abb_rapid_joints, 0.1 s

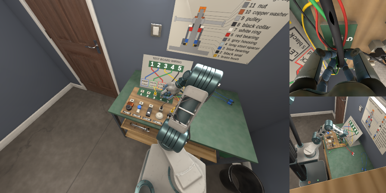R joints -44 58 29 106 -43 44 -118, 551 207 75, 0 51 -86, -70 62 36, 20, tips 0 -19 158, 19 0 157, 0 20 158, -18 0 157. Torso joints 562. Base. Head 20 52. Camera 10 188 707, 58 21 -79, 33 -94 0
MoveAbsJ [-44.3,58.3,29.3,106.0,-43.0,44.1,-117.5], vmax, fine, tool0;
g_MoveTo 19.7;
Set_thumb [0.0,-19.0,157.9];
Set_index [19.2,0.0,157.5];
Set_middle [0.0,19.6,158.0];
Set_ring [-18.4,0.0,157.1];
Set_torso [561.5];
Set_base [0.0,0.0,0.0];
Set_head [19.5,52.1];

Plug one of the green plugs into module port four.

MoveAbsJ [-44.5,58.1,29.8,106.0,-42.2,43.9,-117.7], vmax, fine, tool0;
g_MoveTo 4.1;
Set_thumb [0.0,-19.7,157.7];
Set_index [18.9,0.0,157.8];
Set_middle [0.0,1.6,149.0];
Set_ring [-1.2,0.0,148.5];
